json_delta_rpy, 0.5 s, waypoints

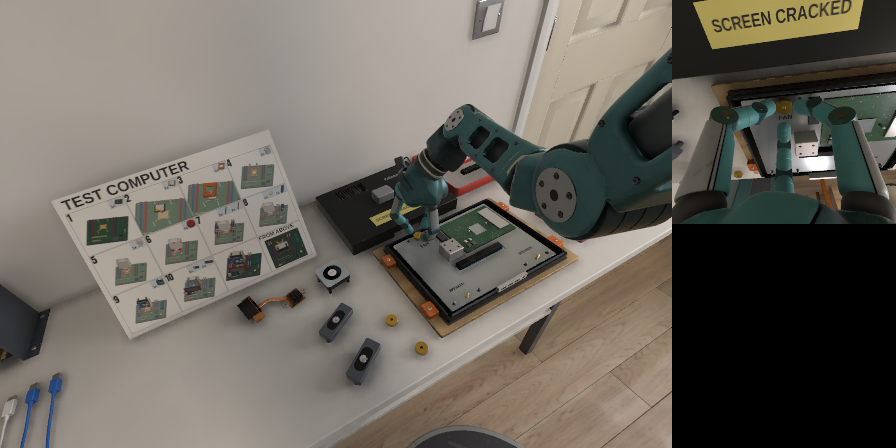R 408 267 55, 0 0 -100, 19 -98 0, 26, tips 0 -20 153, 19 11 153, -19 11 153. Base. Camera -113 183 559, 65 36 -67, 37 -92 -13

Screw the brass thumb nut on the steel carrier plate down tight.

{"arm": {"position": {"x": 0.5, "y": -0.2, "z": -13.0}, "rotation": {"roll": 0.1, "pitch": 0.0, "yaw": 6.7}, "thumb": {"thumb_x": 0.0, "thumb_y": -0.1, "thumb_z": 0.0}, "index": {"index_x": 0.1, "index_y": -0.2, "index_z": -0.2}, "middle": {"middle_x": 0.7, "middle_y": 0.3, "middle_z": -0.1}}, "base": {"forward": 0.2, "left": 0.0, "turn_left": 0.0}}
